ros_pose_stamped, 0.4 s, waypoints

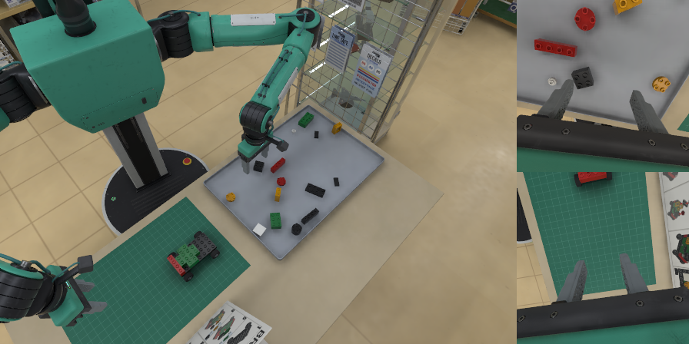R 644 -262 212, -3 26 -96, 99 16 1, 46. L 473 282 92, 1 -1 -100, 24 -97 1, 78. Base. Camera 977 -63 963, -45 32 -84, 56 83 1
right_pose: {position: {x: 0.6443, y: -0.2615, z: 0.2117}, orientation: {x: -0.644, y: -0.754, z: -0.089, w: 0.099}}
right_gripper: {position: 0.0457}
left_pose: {position: {x: 0.4729, y: 0.2816, z: 0.0923}, orientation: {x: 0.992, y: 0.123, z: 0.004, w: 0.003}}
left_gripper: {position: 0.0775}
base: {forward: 0.0000, left: 0.0000, turn_left: 0.000}

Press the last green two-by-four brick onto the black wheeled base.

right_pose: {position: {x: 0.6446, y: -0.2612, z: 0.2127}, orientation: {x: -0.644, y: -0.754, z: -0.088, w: 0.099}}
left_pose: {position: {x: 0.4245, y: 0.4284, z: 0.0887}, orientation: {x: 0.990, y: 0.144, z: 0.000, w: -0.001}}
